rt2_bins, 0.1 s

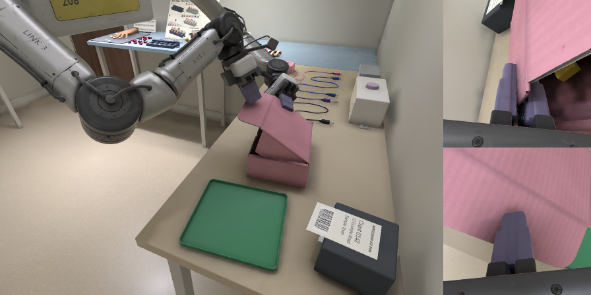R 394 191 182, 45 15 -88, 81 -47 34, 0. L 443 291 124, 62 -74 -25, -52 -16 -84, 6. Base. Camera 731 -339 464, -53 62 -58, 77 64 -2

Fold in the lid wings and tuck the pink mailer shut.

0 128 128 121 128 128 128 254 128 128 128 128 128 128 255 128 128 128
